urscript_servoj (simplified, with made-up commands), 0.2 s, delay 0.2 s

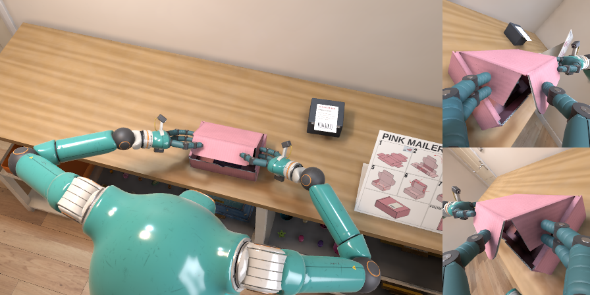R joints 34 55 -31 115 97 -37 87, 450 -70 133, 29 88 -37, 67 -46 -58, 74, tips 0 -47 145, 12 44 147, -12 45 147. L joints 23 71 -32 128 77 -17 112, 428 135 135, 52 -78 -35, -55 -62 57, 74, tips 0 46 146, 12 -45 147, -12 -45 146. Torso joints 469. Base. Camera -322 -329 1459, 48 23 -84, 38 -92 -4
right: servoj([0.5939, 0.9678, -0.5415, 2.0073, 1.6923, -0.6491, 1.5233])
right: rq_move(106)
right: set_thumb([0.000, -0.047, 0.145])
right: set_index([0.012, 0.044, 0.147])
right: set_middle([-0.012, 0.045, 0.147])
left: servoj([0.3990, 1.2461, -0.5507, 2.2301, 1.3379, -0.2933, 1.9595])
left: rq_move(105)
left: set_thumb([0.000, 0.046, 0.146])
left: set_index([0.012, -0.045, 0.147])
left: set_middle([-0.012, -0.045, 0.146])
set_torso([0.469])
set_base([0.000, 0.000, 0.0000])

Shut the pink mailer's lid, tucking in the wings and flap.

right: servoj([0.5954, 0.9682, -0.5415, 2.0071, 1.6931, -0.6510, 1.5248])
right: set_thumb([0.000, -0.046, 0.145])
right: set_index([0.012, 0.045, 0.146])
right: set_middle([-0.012, 0.046, 0.147])
left: servoj([0.4406, 1.3233, -0.5586, 2.2303, 1.5603, -0.2754, 1.8089])
left: rq_move(65)
left: set_thumb([0.000, 0.060, 0.146])
left: set_index([0.012, -0.058, 0.147])
left: set_middle([-0.012, -0.058, 0.147])
set_base([0.000, 0.000, -0.0003])
